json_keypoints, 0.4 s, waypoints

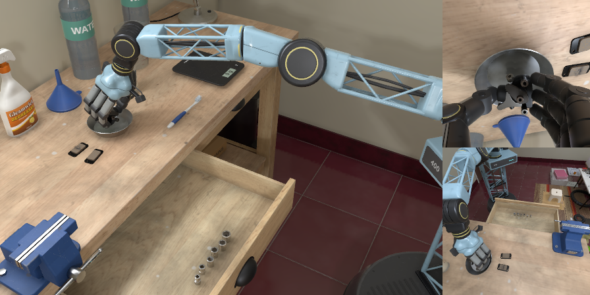R 961 -563 934, 32 -20 -92, 79 59 15, 53, tips 0 -41 175, 30 31 178, 0 35 178, -30 35 178. Camera 935 712 1823, -19 -74 -64, -97 25 0
{"arm": {"points": [921.9, -538.4, 1045.2, 931.9, -584.1, 928.8, 989.4, -540.9, 939.5], "thumb": [0.0, -40.6, 175.5], "index": [30.3, 30.9, 177.9], "middle": [0.0, 35.4, 178.1], "ring": [-30.3, 35.5, 177.8]}}

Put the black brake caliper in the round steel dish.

{"arm": {"points": [924.6, -538.8, 1033.5, 939.7, -579.5, 917.9, 985.4, -545.2, 926.2], "thumb": [0.0, -14.3, 168.5], "index": [30.3, 16.3, 174.0], "middle": [0.0, 19.7, 174.8], "ring": [-30.3, 22.1, 174.9]}}
